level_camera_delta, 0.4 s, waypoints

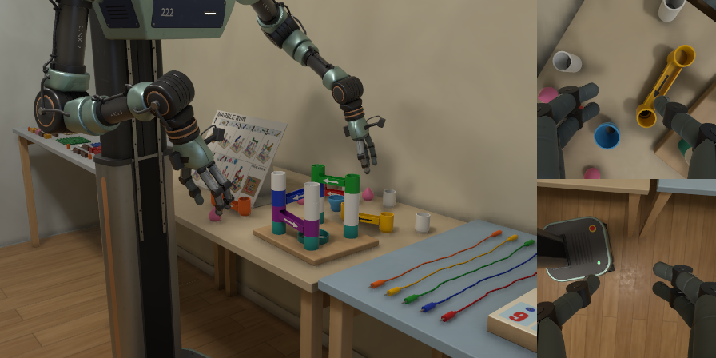R -119 331 1048, 26 94 24, 71 -1 -70, 55, tips 0 -37 146, 12 35 147, -12 36 146. L 300 396 1613, 30 95 -3, -32 7 -94, 57, tips 0 38 145, 12 -37 146, -12 -37 147. Base. Camera 566, 0 26 96, 100 1 0

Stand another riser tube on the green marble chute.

R500500500500500500501t500499500i500500500m500501500 L586548605490450476501t500500500i500499500m500500500
